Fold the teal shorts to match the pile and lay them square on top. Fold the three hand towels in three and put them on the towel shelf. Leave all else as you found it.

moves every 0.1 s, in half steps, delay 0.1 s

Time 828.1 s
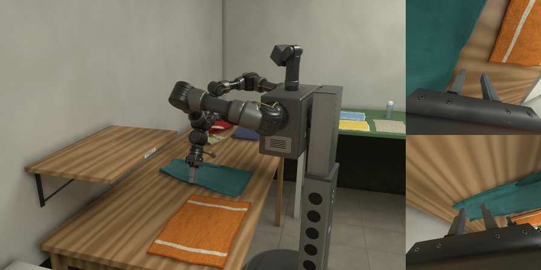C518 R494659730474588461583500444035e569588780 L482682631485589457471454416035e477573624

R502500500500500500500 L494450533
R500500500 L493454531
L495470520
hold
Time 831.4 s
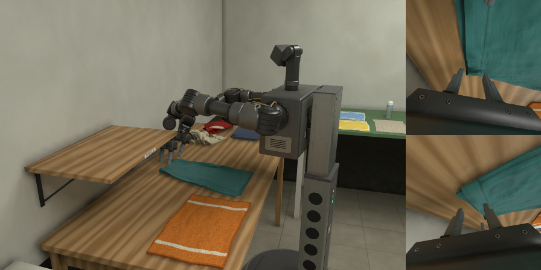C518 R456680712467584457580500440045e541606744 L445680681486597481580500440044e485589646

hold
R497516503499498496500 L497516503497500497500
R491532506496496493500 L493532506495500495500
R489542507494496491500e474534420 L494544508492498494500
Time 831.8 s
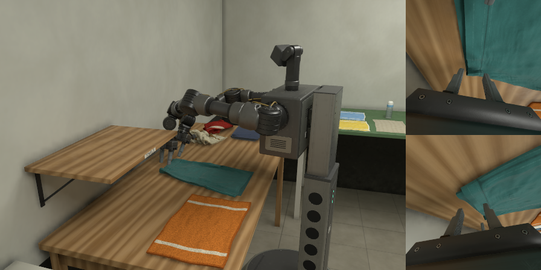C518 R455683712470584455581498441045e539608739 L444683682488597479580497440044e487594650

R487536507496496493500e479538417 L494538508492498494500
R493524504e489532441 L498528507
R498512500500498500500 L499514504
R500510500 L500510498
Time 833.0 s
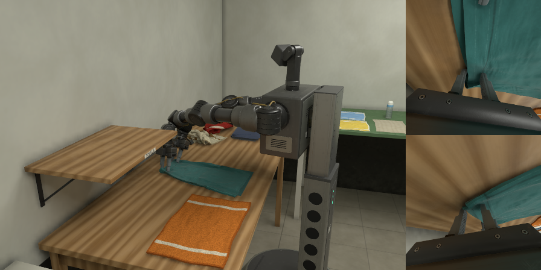C518 R455690712474584452582493443026e537614729 L444691682490597476581493441026e493605657

R502510500500502500494 L503508497500500500494
R504508499500500500500 L503508495
R504510499502500500492 L503508495500500498492
R503510497502500500500 L505508495
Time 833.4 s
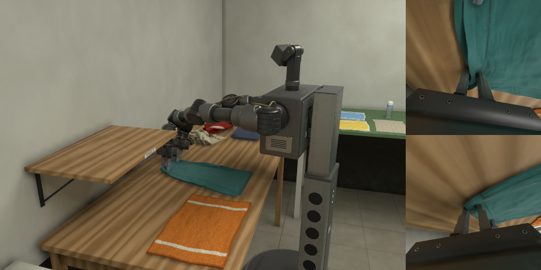C518 R455690712473583452582494443014e537613732 L445691682490597476581494441015e492603655

R503510497502500500495 L505510495500500498493
R505510497 L505510495
R506512499502500500495 L504512493500500500495
R506512499500502498495 L504512493500500500495
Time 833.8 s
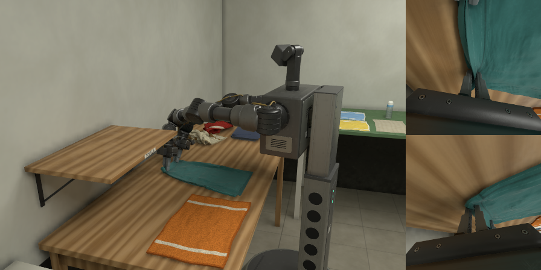C518 R456690711473583452582494443006e538612734 L446690681490597477581494441007e490601653

R504512501 L504514493
R504512501501500498500
hold
hold
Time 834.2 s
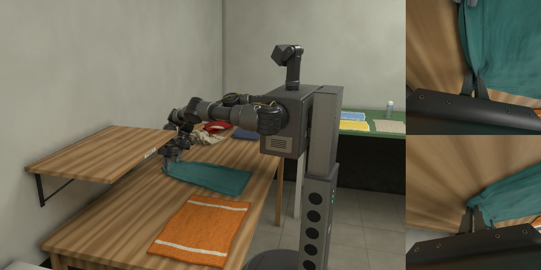C518 R457690710472583452582494443006e538612735 L446690681490597477581495441007e489600652

R503510503 L502510493
R505496503 L504498493
R507482502 L507484494
R509468502 L507472494
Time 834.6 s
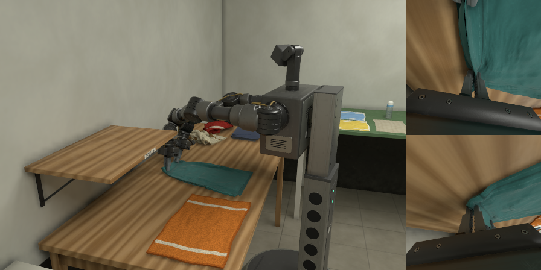C518 R457689710473584452582494443005e539610738 L447690681490597477581494441006e488598651

R508460500 L507462496
R510458499 L507458496
R508460500 L507458496
R508460500 L507460496
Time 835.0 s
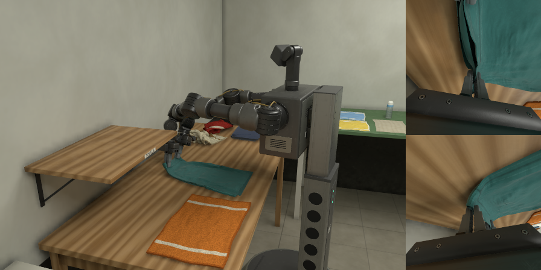C518 R459682710473584452582494443005e540604743 L448682680490597477581494441006e486592648

R506462500 L508464498
R504474501 L505476497
hold
hold
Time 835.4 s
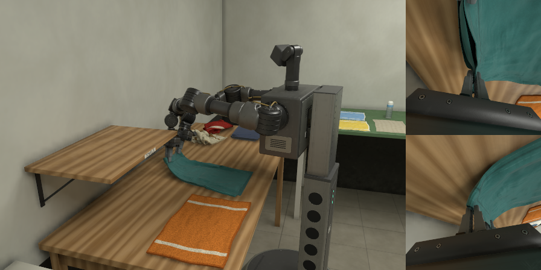C518 R460676710473584452582494443005e541601745 L450676680490597477581494441006e486587647

hold
hold
hold
R516474498501496498500 L515474494502498493500e496476491
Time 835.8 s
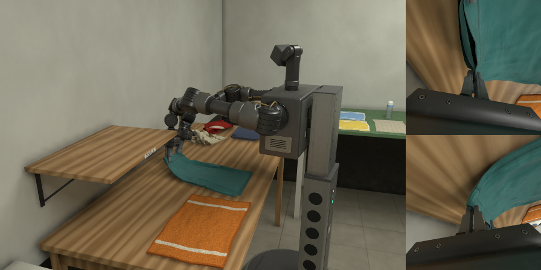C518 R460676710473584452582494443005e541601745 L450676680491597477581494441006e486587647

R530448495502492493500 L528450489503494487500e494446475
R537432491502492493500 L533434485503492487500e497428470
R538434488502494493500 L537436484502494491500e498434469
R541438490501494496500 L540438486502496493500e500434467
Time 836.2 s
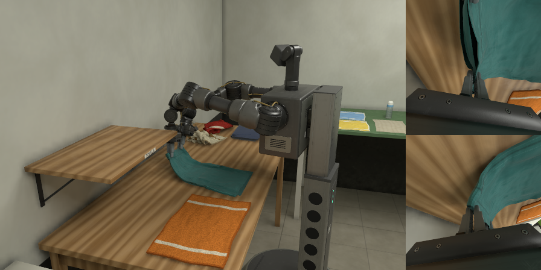C518 R465666708478585452584491447005e543592749 L455667678498598478582489444006e485575642

R543442489501494496500 L544442485502496493500e501434465
R548446486501494496500 L547444482500496494500e499446463
R551446483501496496500 L548448479500498494500e501448463
R557450481503496495500 L554452478502498493500e505444462
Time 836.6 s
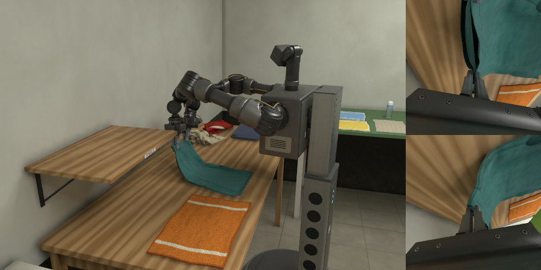C518 R475653705483586452586489450005e548585756 L465654675502598480583487446006e484564634

R559454481501496496500 L559454479502496493500
R562460482500494494500 L563458478502496493500
R563462480500494494500 L564462477500496494500e504460460
R567466479 L566466475500496494500e509456463
